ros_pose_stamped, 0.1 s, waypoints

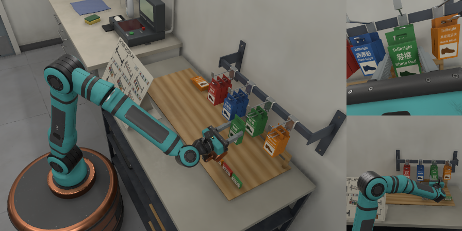R 539 -661 204, 95 -25 19, -26 -97 2, 56. Base. Camera -208 -1056 1031, 51 51 -69, 72 -69 3
pose: {position: {x: 0.5393, y: -0.6606, z: 0.2043}, orientation: {x: 0.632, y: -0.073, z: 0.764, w: 0.108}}
gripper: {position: 0.0558}
base: {forward: 0.0000, left: 0.0000, turn_left: 0.000}

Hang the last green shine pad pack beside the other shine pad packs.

pose: {position: {x: 0.5448, y: -0.6667, z: 0.2108}, orientation: {x: 0.627, y: -0.080, z: 0.768, w: 0.104}}
gripper: {position: 0.0481}
base: {forward: 0.0006, left: -0.0010, turn_left: 0.000}
